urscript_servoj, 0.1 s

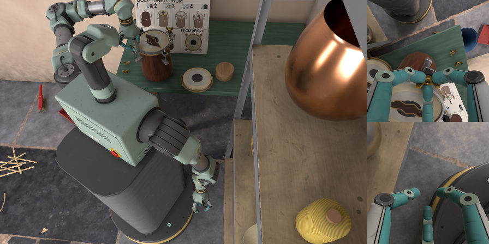R joints 17 19 -108 38 -134 47 116, 88 -314 333, -34 -25 -91, -28 95 -15, 36, tips 0 -26 146, 22 13 147, -22 13 147. L joints 94 59 -81 120 -125 123 147, 411 284 992, 0 -1 -100, -60 80 0, 15, tips 0 16 131, 13 -5 132, -14 -8 132. Torso joints 338. Base. Camera -224 -482 1839, 42 33 -85, 56 -83 -4
servoj([0.2915, 0.3375, -1.8893, 0.6673, -2.3429, 0.8129, 2.0324]) # right
rq_move(191) # right
set_thumb([0.000, -0.026, 0.146]) # right
set_index([0.022, 0.013, 0.147]) # right
set_middle([-0.022, 0.013, 0.147]) # right
servoj([1.6328, 1.0226, -1.4131, 2.0972, -2.1791, 2.1498, 2.5630]) # left
rq_move(227) # left
set_thumb([0.000, 0.016, 0.131]) # left
set_index([0.013, -0.005, 0.132]) # left
set_middle([-0.014, -0.008, 0.132]) # left
set_torso([0.338])
set_base([0.000, 0.000, 0.0000])

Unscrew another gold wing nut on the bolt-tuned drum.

set_thumb([0.000, -0.026, 0.147]) # right
set_index([0.023, 0.013, 0.147]) # right
servoj([1.6795, 1.0260, -1.4766, 2.0909, -2.1429, 2.1049, 2.1422]) # left
rq_move(194) # left
set_thumb([0.000, 0.029, 0.132]) # left
set_index([0.026, -0.014, 0.132]) # left
set_middle([-0.024, -0.014, 0.132]) # left
set_base([0.000, 0.000, -0.0003])
